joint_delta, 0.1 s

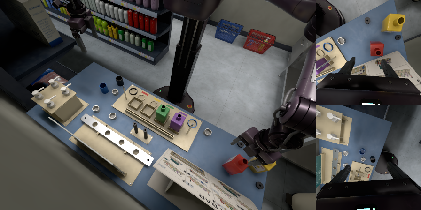R joints 129 54 -137 107 -70 17 -154, 465 -310 301, 0 0 -100, -93 -36 0, 110. L joints 88 58 -110 60 -70 10 65, 522 498 174, 0 0 -100, 48 87 0, 78. Torso joints 892. Base. Camera 825 272 719, -48 -25 -84, -53 85 4

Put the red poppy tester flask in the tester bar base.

L479477498404505528486500 B500500500
